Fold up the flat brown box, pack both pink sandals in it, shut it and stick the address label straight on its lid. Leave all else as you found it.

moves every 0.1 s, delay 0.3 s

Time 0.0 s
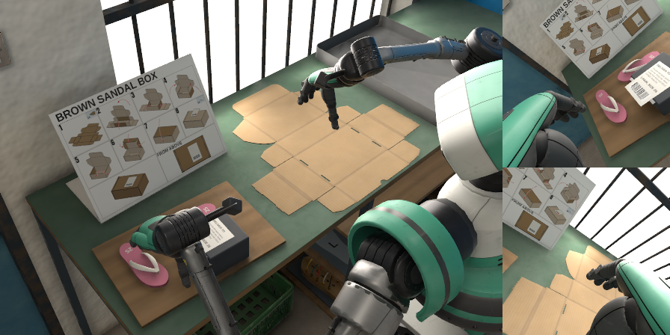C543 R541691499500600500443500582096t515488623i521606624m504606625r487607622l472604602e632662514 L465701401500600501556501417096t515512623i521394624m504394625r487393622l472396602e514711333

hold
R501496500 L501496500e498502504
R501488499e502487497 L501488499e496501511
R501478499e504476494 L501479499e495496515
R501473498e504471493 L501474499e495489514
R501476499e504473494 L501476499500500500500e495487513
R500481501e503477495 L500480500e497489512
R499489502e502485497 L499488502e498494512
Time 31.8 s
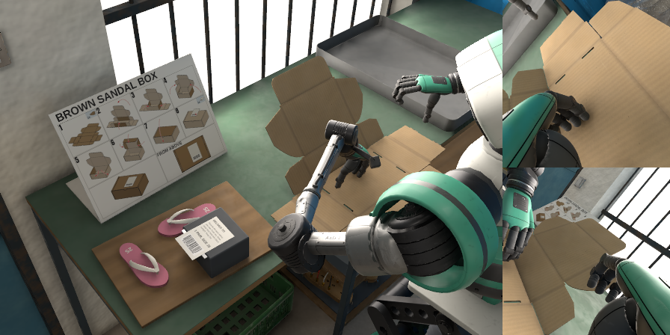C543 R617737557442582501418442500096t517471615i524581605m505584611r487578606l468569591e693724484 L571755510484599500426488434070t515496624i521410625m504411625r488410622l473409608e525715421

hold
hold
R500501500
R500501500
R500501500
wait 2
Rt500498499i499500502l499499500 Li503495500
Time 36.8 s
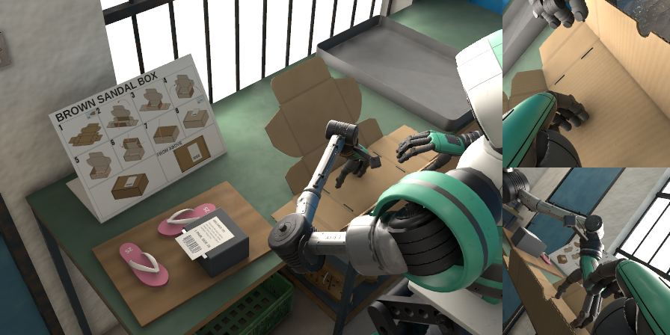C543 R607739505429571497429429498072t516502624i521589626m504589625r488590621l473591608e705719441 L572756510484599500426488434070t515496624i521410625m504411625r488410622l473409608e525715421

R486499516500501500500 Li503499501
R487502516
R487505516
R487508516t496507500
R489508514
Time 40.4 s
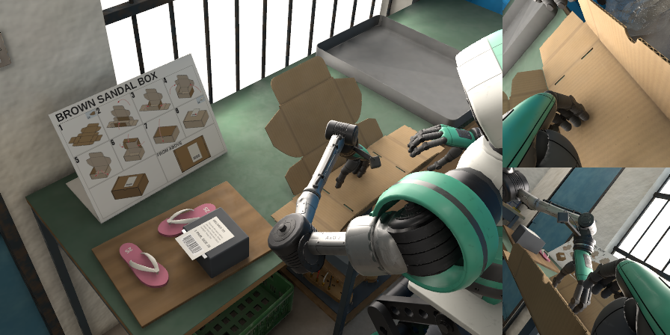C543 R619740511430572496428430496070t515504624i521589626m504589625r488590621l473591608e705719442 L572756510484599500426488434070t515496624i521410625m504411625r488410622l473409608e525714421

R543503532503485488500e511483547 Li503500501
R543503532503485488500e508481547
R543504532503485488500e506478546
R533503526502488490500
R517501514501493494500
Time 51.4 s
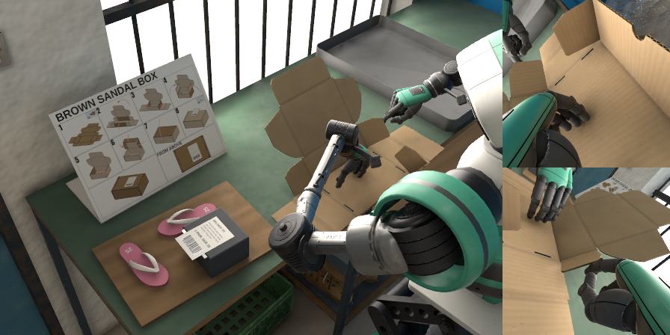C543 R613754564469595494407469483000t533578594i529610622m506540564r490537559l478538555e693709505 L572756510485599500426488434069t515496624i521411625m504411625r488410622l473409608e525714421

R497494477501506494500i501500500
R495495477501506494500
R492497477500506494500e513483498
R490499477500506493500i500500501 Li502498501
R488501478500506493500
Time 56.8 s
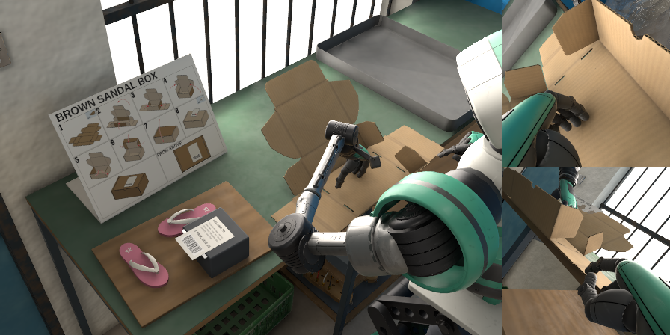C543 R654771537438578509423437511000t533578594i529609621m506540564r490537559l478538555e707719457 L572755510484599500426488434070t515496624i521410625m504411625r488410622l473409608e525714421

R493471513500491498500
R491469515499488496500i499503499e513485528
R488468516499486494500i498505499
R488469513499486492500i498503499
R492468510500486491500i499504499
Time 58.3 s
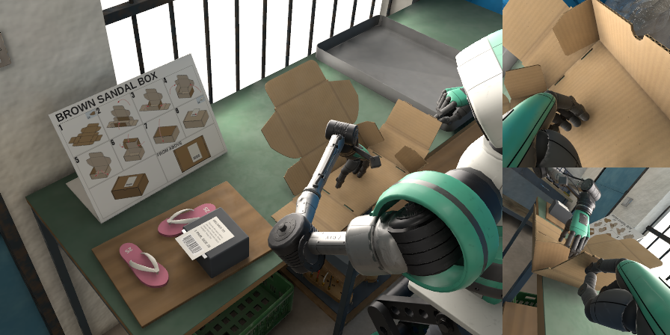C543 R639740548458590487415456472000t533578594i528610622m506540564r490537559l478538555e711703489 L572755510484599499426488434070t515496624i521411625m504411625r488410622l473409608e525714421

R477489481502498496500
R481493483501500498500e502496500
R489497490
R504502505499500501500
R519507519499500503500
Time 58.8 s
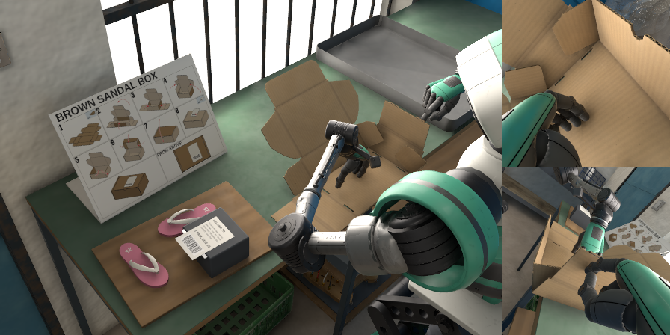C543 R628732540472595486415469458000t533578594i529610621m506540564r490537559l478538555e710697495 L572755510485599499426488434069t515496624i521411625m504411625r488410622l473409608e525714421

R528514525497502506500
R529520523496505508500
R528524519496509509500e500515487
R527527516496513509500e501517483
R525530513497514509500i500500499e500519480
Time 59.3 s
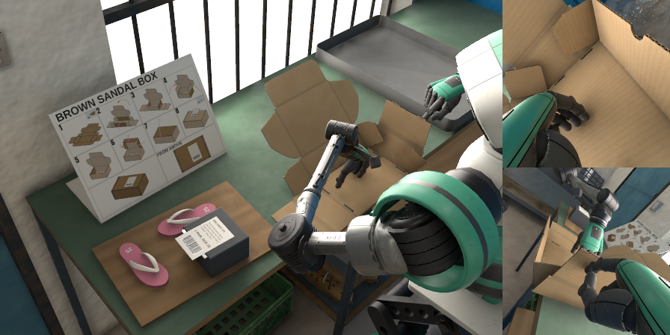C543 R633734544467593485415463461000t533578594i529611621m506540564r490537559l478538555e710700493 L572756510485599499426488434069t515496624i521411625m504411625r488410622l473409608e525714421

R525531512497514509500i500499500e497520482
R533523518498512508500e496512492
R539510523499508505500
R529483522500501501500
R510459516501495496500
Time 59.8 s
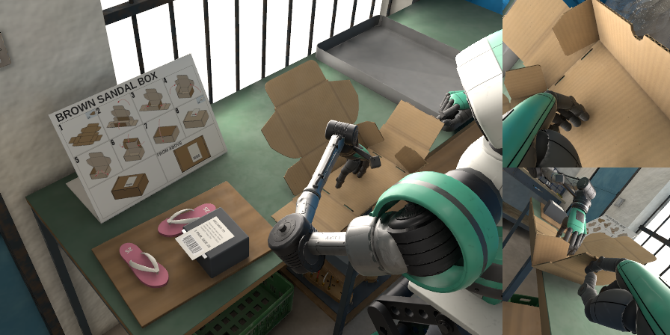C543 R644747550451586488416449480000t533578594i529610621m506540564r490537559l478538555e710707486 L572756510485599500426488434070t515496624i521411625m504411625r488410622l473409608e525715421

R490448508502491493500e505475519
R476451499502488492500e504473520
R463461490502485492500e500476520
R454470483503484493500e497478521
R450476480503483493500
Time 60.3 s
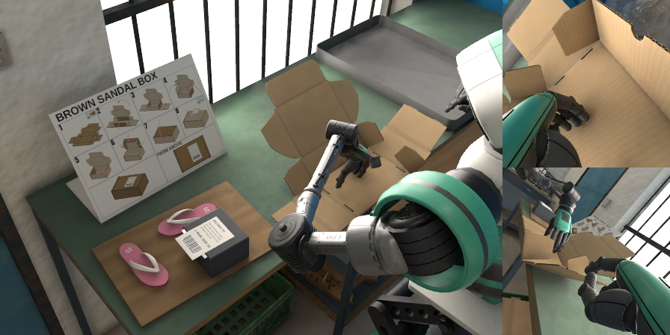C543 R653734558451587488416450478000t533578594i529610621m506540564r490537559l478538555e710699494 L572755510484599499426488434069t515496624i521411625m504411625r488410622l473409608e525715421

R452479480503484493500
R469486487501490496500
hold
R499500501
hold
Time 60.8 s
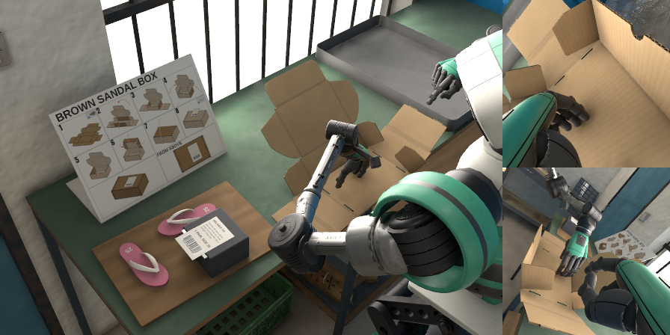C543 R633721550467592481419462455000t533578594i529610621m506540564r490537559l478538555e708689503 L572756510484599499426488434070t515496624i521411625m504411625r488410622l473409608e525715421

hold
hold
hold
hold
R499501501
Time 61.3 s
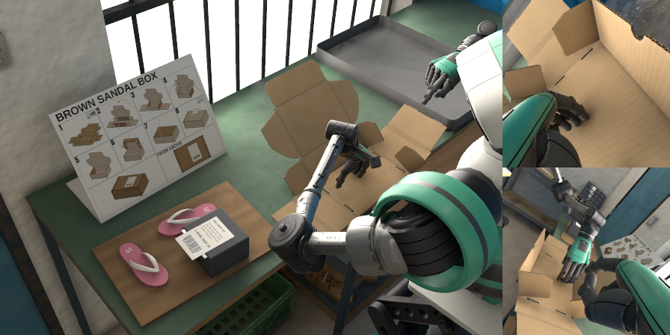C543 R630719549468593480420462453000t533578594i529610621m506540564r490537559l478538555e707687505 L572755510484599499426488434069t515496624i521411625m504411625r488410622l473409608e525715421

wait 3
Rt500498503i499500501m500500501
Rt499485516i497499502m500497512r500498504l500499501
Rt494456530i495497502m499510541r499499528l501496513
Rt487430527i494496502m499542556r498527557l499506540
Rt486431512i495497502m498565544r498561555l495541551
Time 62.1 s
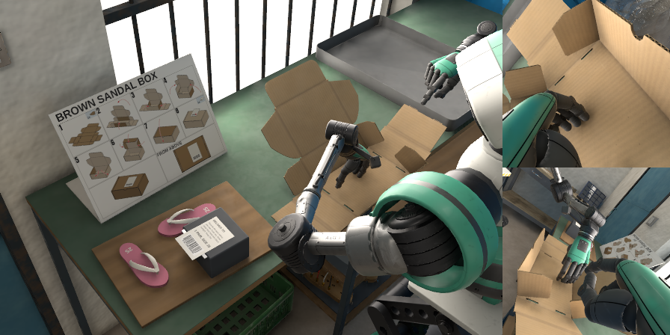C543 R629719549468593480420462453000t533574600i528610622m506539567r490537560l478537555e707687505 L572756510485599499426488434070t515496624i521411625m504411625r488410622l473409608e525715421

Rt488454499m499553518r498568529l493569530
Rt494477495m500525502l496553506
Rt497491497m500509499r500517498l498527493
Rl499510495
hold
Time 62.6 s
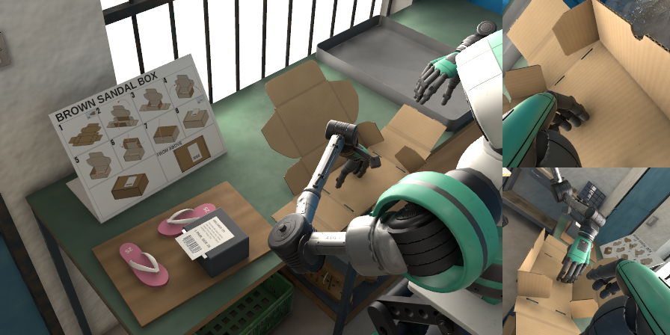C543 R629719549468593480420462453096t516492624i521605625m504602626r487602623l472595607e707687505 L572756510485599499426488434070t515496624i521411625m504411625r488410622l473409608e525715421

hold
R482505489502497497500t500506502i500498501m500499500r500499500l500498501 L497493492498499501500
R463509478505495494500t500513502i500493501m500493500r500493500l500494503e496479511 L493478486499497499500
R456510472506494493500t500515501i500489500m500488500r500489499l500490504e493476514 L483475482503495497500i501500500
R461508473505495494500i500489500m500488500r500490499l500495502e488497512 L474485476505494495500i498503500
R461509474505495494500t500502500i500497500m500495500r500491500l500498501e482523510 L467494472506492493500
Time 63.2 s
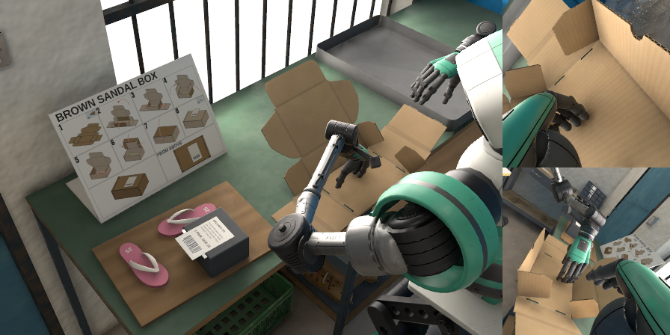C543 R627720548469593481421464451096t515489623i521604625m504606625r488606622l472601604e707686505 L571755509484599498426487434071t515496624i522408626m504411625r488410622l473409608e525715420

R457510472505494494500t500501500i500497500m500495500 L464496470507491491500
R455515472506494493500 L461498469508491490500
R457522473508495493500 L460499468508491490500
R463532476511497492500 L460499467508491491500
R473542480513499492500 L460498467508490491500
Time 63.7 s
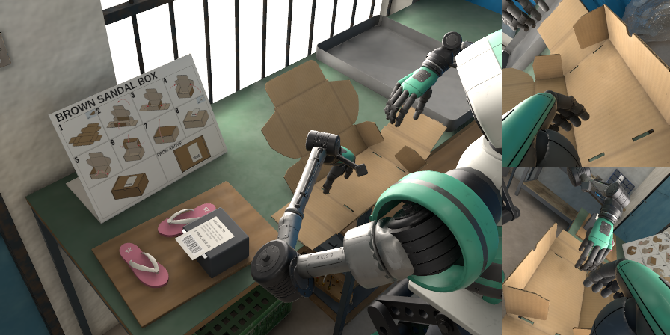C543 R606726534483598487423479440074t515503625i521591626m504592625r488591622l473591609e699689512 L558747497494600506434501425070t515496624i521410626m504411625r488410622l473409608e515715401

R480549484515500492500 L461498467508490491500
R484552487515501492500 L461498467508491490500
R488543491512501493500 L469499474506493493500
R494527495 L482500487503496496500
R499514499
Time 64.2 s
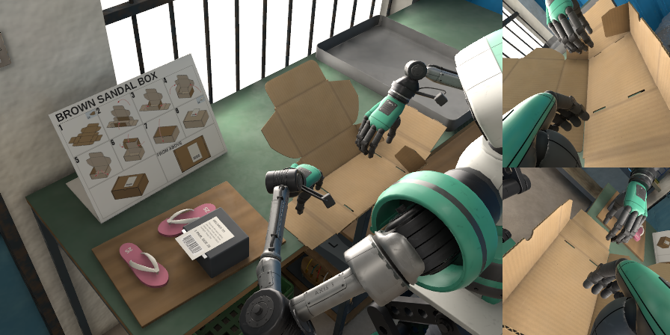C543 R589746524500600508424505435070t515504625i521589625m504590625r488590622l473592608e683704515 L537746480509597522451524416070t515496624i521410626m504411625r488410622l473409608e511706365

R502510501
R502509501
R501509500
R501510500
R502510501501500499500
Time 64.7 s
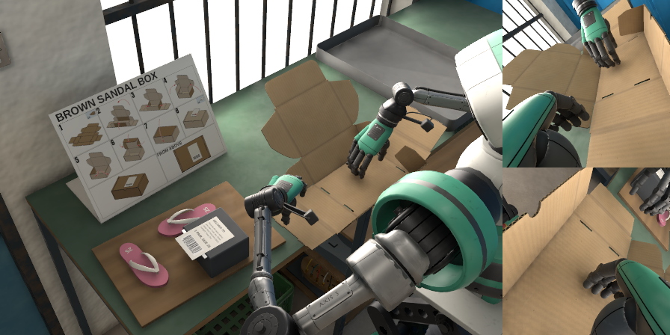C543 R586757522505599515424513436070t515504625i521589625m504590625r488590622l473592608e681707514 L530746476513595527457530415070t515496624i521410626m504411625r488410622l473409608e511703360

hold
Ri500503500
Ri501504501
hold
hold
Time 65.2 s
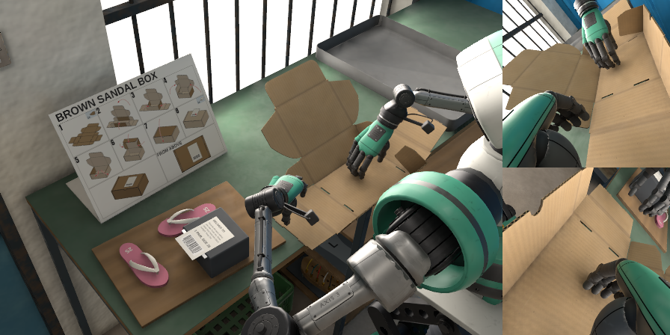C543 R586757522502599515424511436069t515504625i521587625m504590625r488590622l473592608e682707513 L530746476513595527457530415070t515496624i521410626m504411625r488410622l473409608e511703360

Ri500505500
R502510501 L499501502
hold
Ri501506500
hold
Ri501507499 Lt501500500
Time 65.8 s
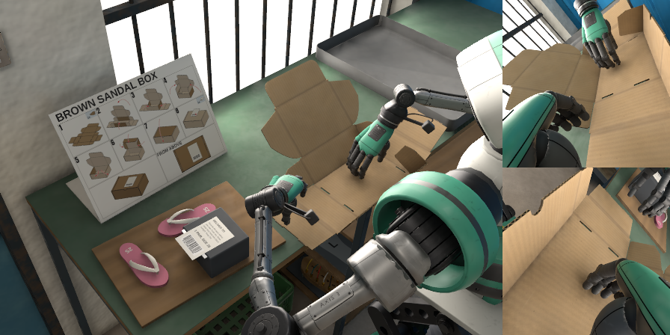C543 R586757522502599514424511436069t515504625i521587626m504590625r488590622l473592608e682707513 L530746476513595527457530415070t515496624i521410626m504411625r488410622l473409608e511703360

Lt517493501i501491498m500496501
Lt544468494i502474493m500483501r499490499l499497499
Ri500507500 Lt554443478i504459482m500460494r498474496l495489495
Lt535427460i504464480m500452485r496455483l491478487
Lt497431456i503475481m500463482r496463482l490473480
Ri500508500 Lt484458472i502488489r498481487l492480482
Lt486483490i501496496m501490491r499491492l497493493
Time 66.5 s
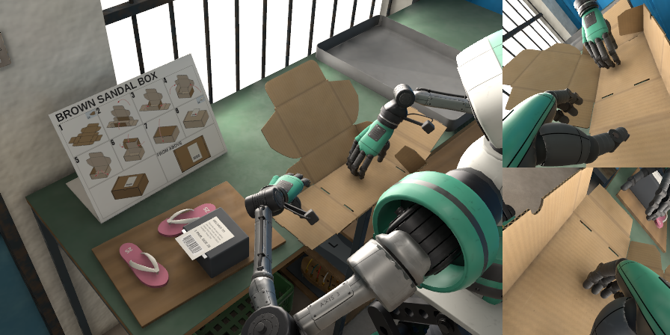C543 R586757522502599514424511436070t515504625i521588625m504590625r488590622l473592608e682707513 L530746476513595527457530415061t570453612i524375613m504379624r486390619l470402606e511703360

Lt493498501i501504504m501503502r499497497l499498497
Lt494506509i502509509m500551520r501525515l500507505
Lt489513515i502521516m500598499r505579513l506544515
Ri501509500 Lt481518515i502523516m501593456r507599472l514576493
Lt479515509i501517510m502551443r505567444l515568457
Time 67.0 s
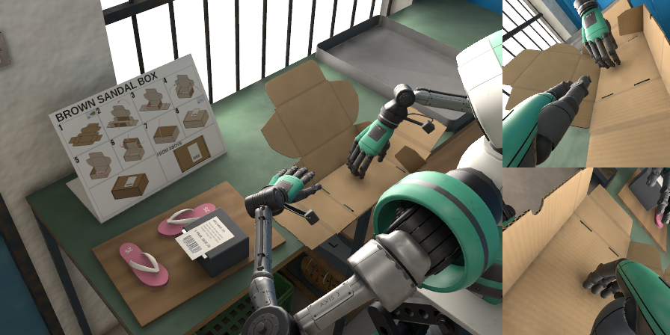C543 R586757522502599514424511436070t515504625i521588625m504590625r488590622l473592608e682707513 L530746476513595527457530415026t558400578i527361602m505356611r483360602l461382591e511703360

Lt485509504i500511505r502521449l516529451
Lt494504500m500501489l504502472
Lt499503501m500500494l500500493
Ri500510499 L497502502500499500500t500502500m500499495l500500498
L482509507500496500500r500500499l500500498
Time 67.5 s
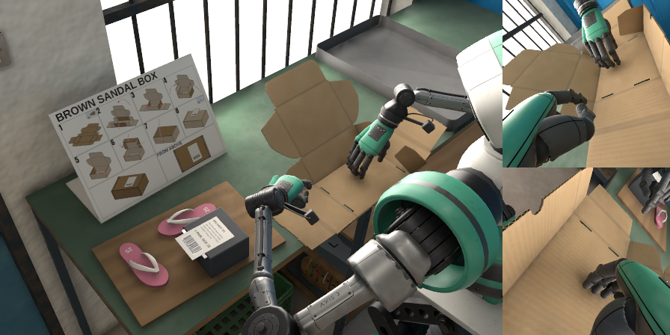C543 R586757522502599514424511436070t515504625i521588626m504590625r488590622l473592608e682707513 L530746476513595527457530415000t532420595i529389621m505461569r490462561l478463557e511703360

L465517514500492500500
L457522519500491500500
Ri501510498 L460524523500491500500
L478526530
L497524534
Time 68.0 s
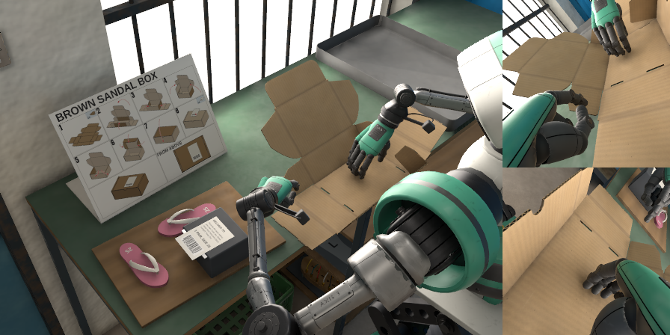C543 R586757522502599514424511436070t515504625i521588626m504590625r488590622l473592608e682707513 L522750480511595528463530412000t532422595i529390621m505460564r490462559l478463554e512705362

Ri500510499 L512511524500499501500
L516496509500498501500
L518488498499497501500
Ri500510500 L518487494498496501500
L519488494497496501500
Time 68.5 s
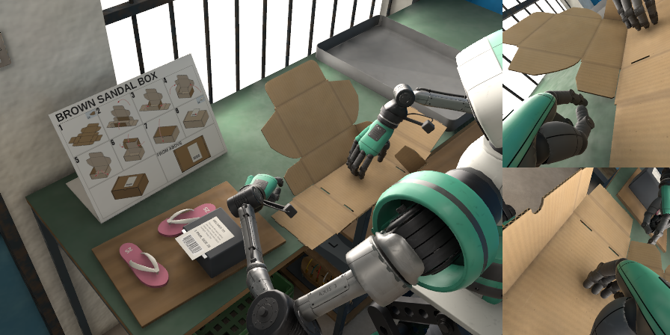C543 R586757522502599514424511436070t515504625i521589625m504590625r488590622l473592608e682707513 L517759492510595528469530410000t532422595i529390621m505460564r490462559l478463554e514714375

L521489496497496501500
L522490499497496501500
L524491500496496500500i503497499
Ri500512499 L524493501496496500500i503497499
L523493502496495501500i502497499
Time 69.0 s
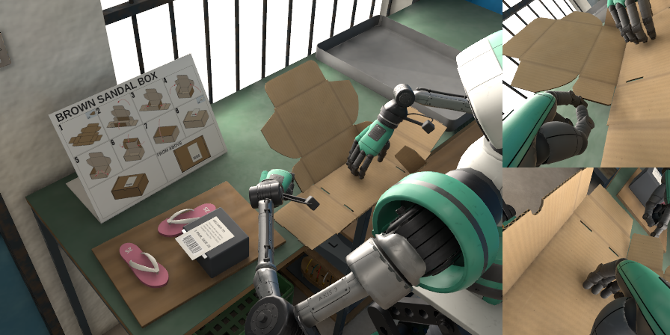C543 R586757522502599515424511436070t515504625i521588625m504590625r488590622l473592608e682707513 L526752489506596526476526407000t532422595i527392622m505460564r490462559l478463554e513712371

L523494503496495501500
L523496504496495501500
L522498506495496501500i501500500
L522499508493495501500
L522500511493495501500
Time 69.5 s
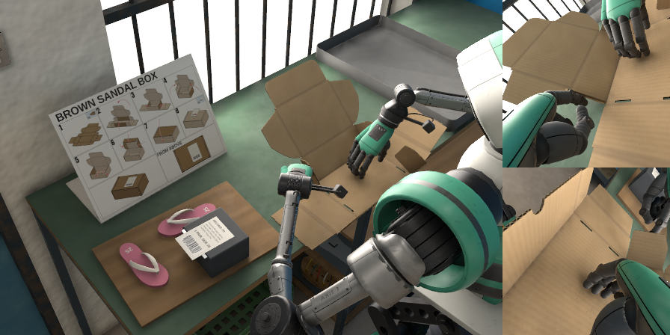C543 R586757522502599514424511436070t515504625i521589626m504590625r488590622l473592608e682707513 L537749489503598520483520404000t532422595i529389621m505460564r490462559l478463554e515715373

L521502513492495501500i501500500
L518505516492495500500
Ri501512498 L514506518492494500500e508506534
L510509519493494500500
L508510519495495501500i499500500
